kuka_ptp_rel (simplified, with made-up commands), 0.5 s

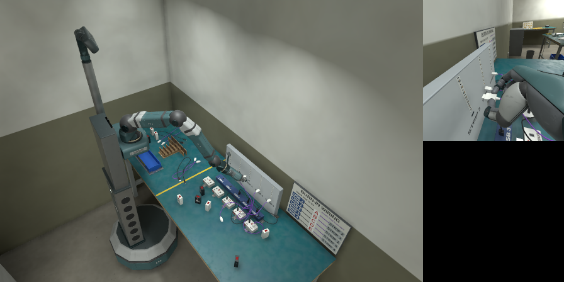R joints 47 66 81 -24 59, 589 -517 191, 71 -1 -70, -1 -100 1, 4, tips 17 33 107, 19 59 109, 6 45 63. Torso joints 819. Base. Camera -304 -1513 1617, 41 64 -65, 85 -53 1

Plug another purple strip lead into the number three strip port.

PTP_REL {A1 0.30, A2 5.57, A3 -2.43, A4 -3.21, A5 0.07}
GRIP(0.0)
SET_thumb({thumb_x -1.0, thumb_y -1.0, thumb_z 1.0})
SET_index({index_x -1.0, index_y 1.0, index_z 1.0})
